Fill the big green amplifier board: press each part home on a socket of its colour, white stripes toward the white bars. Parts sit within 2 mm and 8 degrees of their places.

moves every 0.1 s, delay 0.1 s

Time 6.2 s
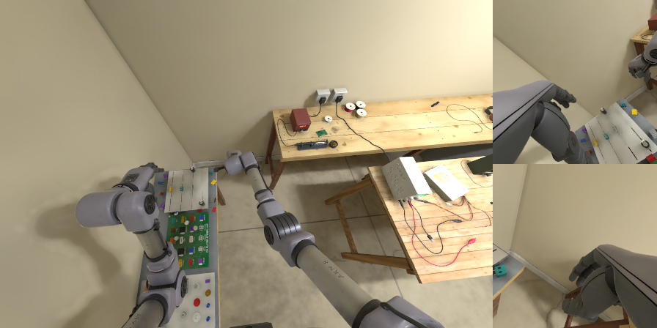C565 R478706350500600500490500600031t515524624i523570626m505569625r489540566l473538560e524634260 L419640297494600505511505401096t515512623i526395624m505394625r484394622l460398603e439653220 E494564

R509501506503504501500
R513502509505506501500
R517502511507507501500
R521501514509508501500
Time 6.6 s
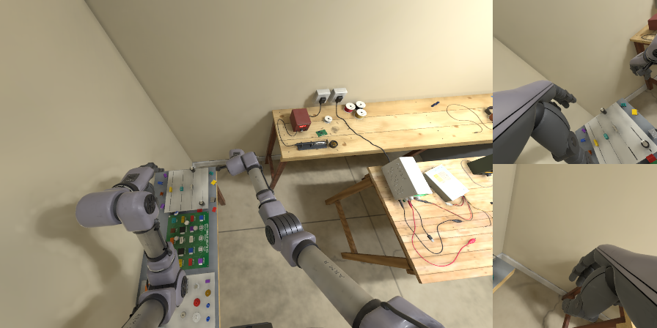C565 R481706353499600505496495600031t515524624i523570626m505570625r489540566l473538560e525634259 L419640297494600505511505401096t515512623i526395624m505394625r484394622l460398603e439653220 E494564

R525500516511509502500
R526498517512509503500
R530498518514509504500
R532496518515508505500
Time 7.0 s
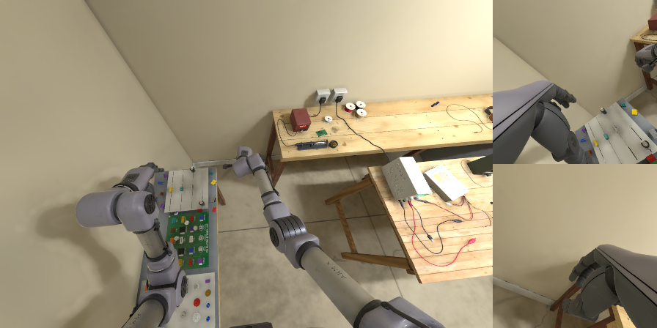C565 R492706360498598521509479597031t515524625i523570626m505570625r489540566l473538560e529637258 L419640297494600505511505401096t515512623i526395624m505394625r484394622l460398603e439653220 E494564

R534494517517507505500
R534492516517506506500
R533490514518504508500
R531488511517501508500
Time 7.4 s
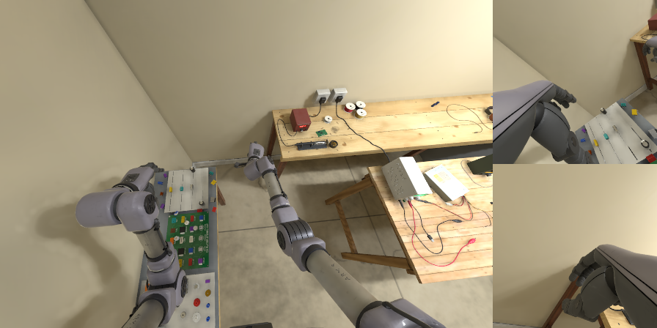C565 R508702370492588548523455586031t515524625i523570626m505570625r489540566l473538560e537642254 L419640297494600505511505401096t515512623i526395624m505394625r484394622l460398603e439653220 E494564

R530489507516498509500
R529488504515495510500
R527489499513492511500
R524491494510490511500
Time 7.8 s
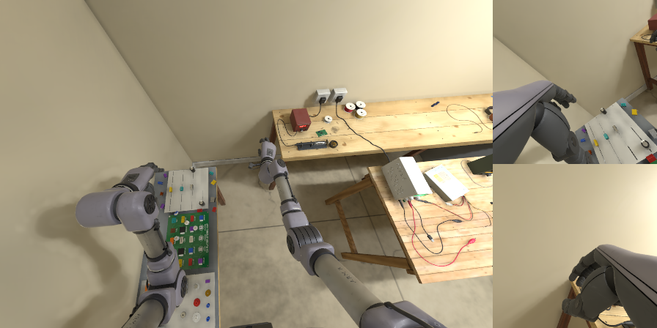C565 R519697374480574564527441576031t515524625i523570626m505570625r489540566l473538560e544645251 L419640297494600505511505401096t515512623i526395624m505394625r484394622l460398603e439653220 E494564

R521494489506488511500e520509486
R521498485502486510500e520508486
R520502480497485509500
R521506477492485508500
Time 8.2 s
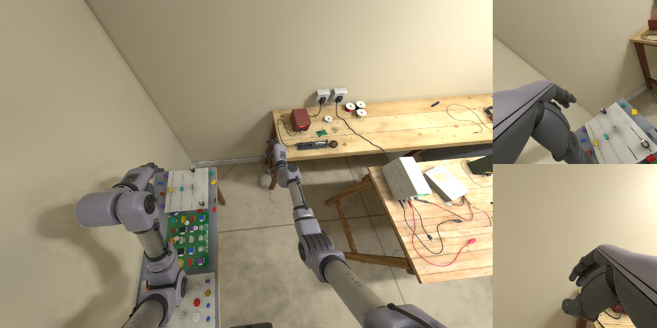C565 R528695369457563565523438575031t515524625i523570626m505570625r489540566l473538560e554648246 L419640297494600505511505401096t515512623i526395624m505394625r484394622l460398603e439653220 E494564

R523511473487486508500
R527514470483488506500
R529516467479491504500
R534518465475495502500
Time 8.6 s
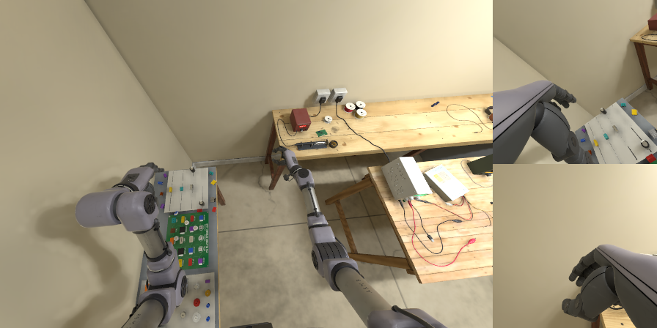C565 R539700355437568538510459591031t515524625i523570626m505570625r489540566l473538560e567651237 L419640297495600505511505401096t515512623i526395624m505394625r484394622l460398603e439653221 E494564

R538519465473499500500
R543518465471503498500
R547515466471507496500
R550512467472512493500
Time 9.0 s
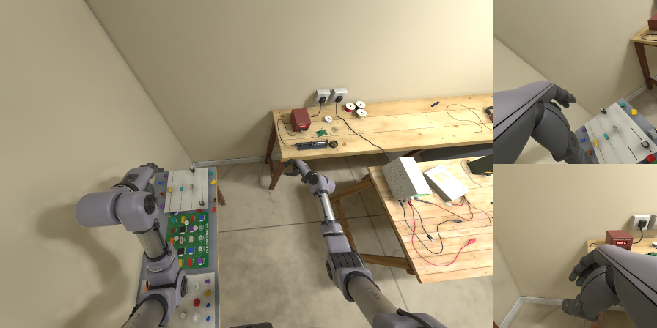C565 R557708338438578507510499599031t515524625i523570626m505570625r489540566l473538560e577650231 L419640297495600505511505401096t515512623i526395624m505394625r484394622l460398603e439653221 E494564

R551508469475516491500
R553504469476519490500
R554500471479521488500
R552496474483523487500
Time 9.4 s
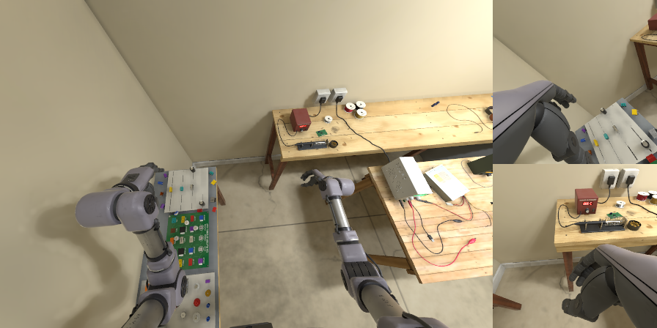C565 R580711323449585490537532587031t515524625i523570626m505570625r489540566l473538560e586649225 L419640297495600505511505401096t515512623i526395624m505394625r484394622l460398603e439653220 E494564

R551492475485524486500
R549488478488524485500
R546485480492524485500
R541483482495523485500
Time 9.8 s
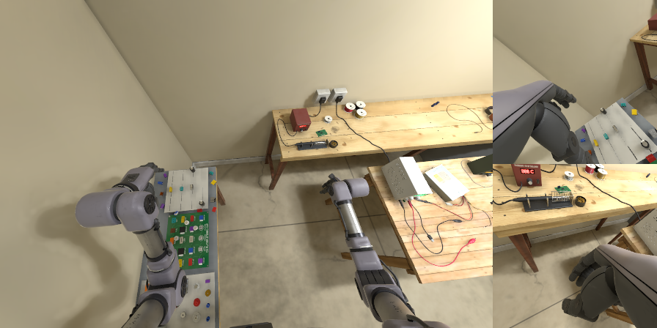C565 R604707312464593489572535559031t515524625i523570626m505570625r489540566l473538560e594646220 L419640297495600505511505401096t515512623i526395624m505394625r484394622l460398603e439653221 E494564

R537482484497521486500
R532481487499519486500
R529482488500517487500
R524483490501515489500
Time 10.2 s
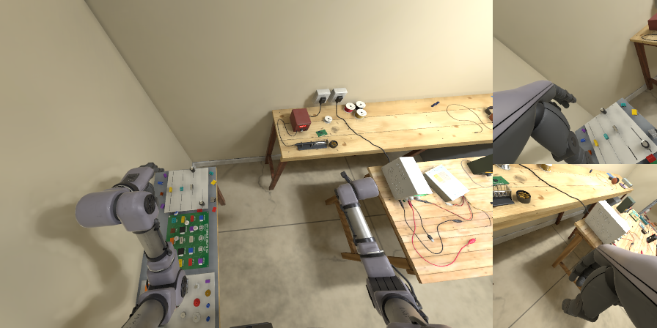C565 R619700306481598493592521535031t515524625i523570626m505570625r489540566l473538560e597644218 L419640297495600505511505401096t515512623i526395624m505394625r484394622l460398603e439653221 E494564

R520484491502513490500
R515486492502510492500
R512489494502508494500
R509492497501506495500
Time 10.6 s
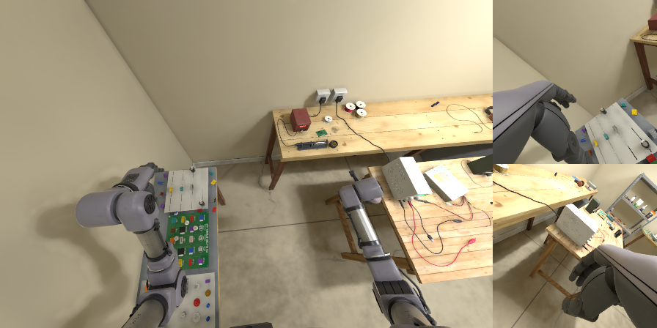C565 R629692302496600499599505514031t515524625i523570626m505570625r489540566l473538560e601642216 L419640297494600505511505401096t515512623i526395624m505394625r484394622l460398603e439653221 E494564

R505496498
R501499499500501499500
hold
hold
